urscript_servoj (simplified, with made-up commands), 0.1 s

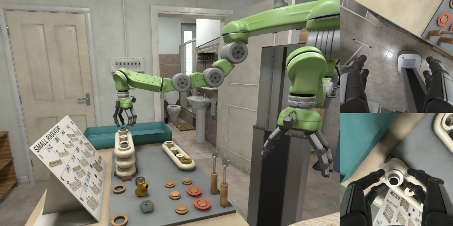R joints 34 42 28 33 133 130 -11, 573 -527 178, 0 0 -100, -35 94 0, 49, tips 18 -33 146, 18 32 147, -18 33 147, -18 -33 147. L joints 8 -27 94 49 68 -157 150, 461 251 211, 0 0 -100, 0 -100 0, 126, tips 18 74 147, 18 -74 147, -18 -74 147, -18 74 147. Torso joints 835. Base. Camera 1043 424 458, -62 -75 -21, -77 64 -2
right: servoj([0.5914, 0.7392, 0.4945, 0.5711, 2.3263, 2.2640, -0.1962])
right: rq_move(156)
right: set_thumb([0.018, -0.033, 0.146])
right: set_index([0.018, 0.032, 0.147])
right: set_middle([-0.018, 0.033, 0.147])
right: set_ring([-0.018, -0.033, 0.147])
left: servoj([0.1438, -0.4759, 1.6477, 0.8580, 1.1890, -2.7461, 2.6153])
left: rq_move(0)
left: set_thumb([0.018, 0.074, 0.147])
left: set_index([0.018, -0.074, 0.147])
left: set_middle([-0.018, -0.074, 0.147])
left: set_ring([-0.018, 0.074, 0.147])
set_torso([0.835])
set_base([0.000, 0.000, 0.0000])

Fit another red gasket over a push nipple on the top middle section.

right: servoj([0.5208, 0.5699, 0.6850, 0.6204, 2.2399, 2.3909, -0.3513])
right: rq_move(142)
right: set_thumb([0.018, -0.036, 0.146])
right: set_index([0.018, 0.036, 0.147])
right: set_middle([-0.018, 0.036, 0.147])
right: set_ring([-0.018, -0.036, 0.147])
left: servoj([0.1464, -0.4760, 1.6472, 0.8587, 1.1899, -2.7462, 2.6132])
set_base([0.000, 0.000, -0.0001])
